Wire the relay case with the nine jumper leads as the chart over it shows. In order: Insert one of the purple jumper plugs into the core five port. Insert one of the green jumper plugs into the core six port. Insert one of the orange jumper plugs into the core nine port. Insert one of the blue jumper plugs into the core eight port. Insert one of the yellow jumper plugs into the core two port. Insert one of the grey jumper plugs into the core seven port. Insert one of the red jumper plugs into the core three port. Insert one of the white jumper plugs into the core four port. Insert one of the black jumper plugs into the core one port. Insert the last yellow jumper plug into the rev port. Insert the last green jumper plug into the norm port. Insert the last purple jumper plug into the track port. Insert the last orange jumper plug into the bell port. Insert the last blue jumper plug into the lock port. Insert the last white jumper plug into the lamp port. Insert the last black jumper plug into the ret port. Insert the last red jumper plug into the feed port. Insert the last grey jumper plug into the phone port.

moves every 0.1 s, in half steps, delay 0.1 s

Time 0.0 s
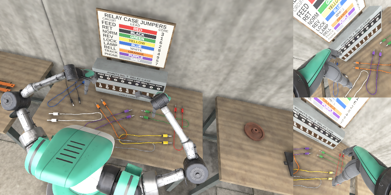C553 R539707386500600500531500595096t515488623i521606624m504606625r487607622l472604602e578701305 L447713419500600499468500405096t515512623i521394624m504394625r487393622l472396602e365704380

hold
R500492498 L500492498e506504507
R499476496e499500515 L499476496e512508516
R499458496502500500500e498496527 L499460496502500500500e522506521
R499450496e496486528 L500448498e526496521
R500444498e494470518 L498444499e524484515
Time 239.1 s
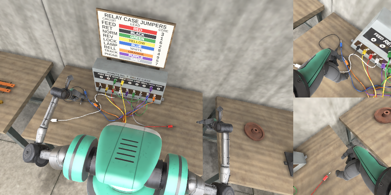C553 R619760398435567535574548547028t515517625i515576625m506543574r491540566l479539560e622746289 L427759431573567511554452431027t515483625i516424625m506457574r490460566l479461560e389748331

B500541500
B500547500
L498500500 B500552499
B500556499
B500559500
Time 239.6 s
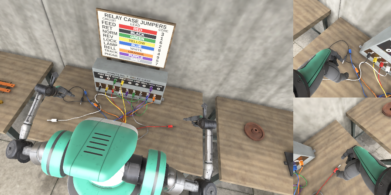C553 R596759402435567535574548546028t515517625i515576625m506543574r491540566l479539560e601746293 L404760436573567511554452431027t515483625i516424625m506457574r490460566l479461560e368748335

B500561500
B501561500
B501560499
B500558500
B500555500
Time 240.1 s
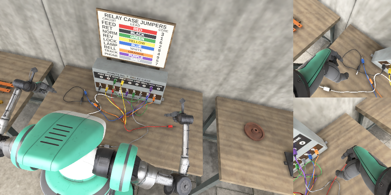C553 R565759407435567535575548546028t515517625i515576625m506543574r491540566l479539560e571746299 L373760442573567511554452431027t515483625i516424625m506457574r490460566l479461560e338748341

B500551500
B500545499
B500538499
B500531500
B500523500
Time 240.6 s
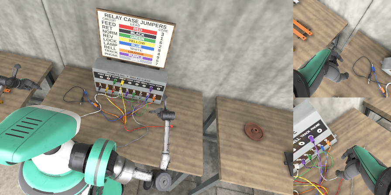C553 R541759411435568535575548546028t515517625i515576625m506543574r491540566l479539560e546746303 L350760446574567511554452430027t515483625i516424625m506457574r490460566l479461560e313748345

B500514500
hold
hold
hold
hold
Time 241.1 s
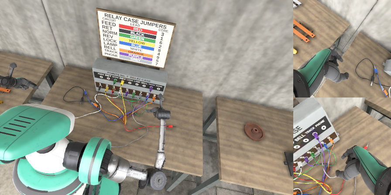C553 R537759412435567535575548546028t515517625i515576625m506543574r491540566l479539560e540746304 L346760447573567511554452430027t515483625i516424625m506457574r490460566l479461560e307748347

hold
R492496501
R469492508502496498500
R442484515503492495500
R414476520507490493500
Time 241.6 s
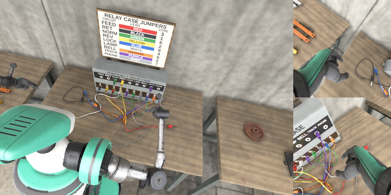C553 R533758413435568534574547548028t515517625i515576625m506543574r491540566l479539560e540746304 L346760447573567511554452431027t515483625i516424625m506457574r490460566l479461560e307748347

R398472523509488492500
R391476524508488490500
R391480524508488490500
R390488522508488490500
R388498520510488490500
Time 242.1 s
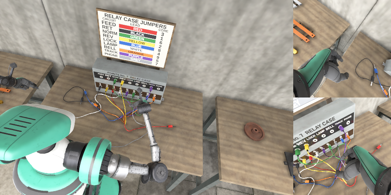C553 R507753419438571533573537558028t515517625i515576625m506543574r491540566l479539560e542743311 L346760447573567511554452431027t515483625i516424625m506457574r490460566l479461560e307748347

R387508519510490490500
R389516516512492490500
R391526514512492488500
R392534512512492488500
R394542509514494485500
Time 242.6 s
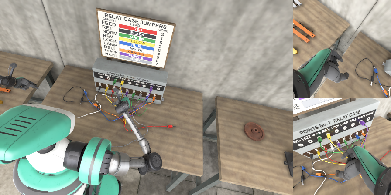C553 R479757423443574535571523567028t515517625i515576625m506543574r491540566l479539560e536751325 L346760447573567511554452431027t515483625i516424625m506457574r490460566l479461560e307748347

R396548507514494485500
R395550505514494485500
R399550506514494487500e441540533
R407552513512496488500e443534533
R419556523510496490500e443530531
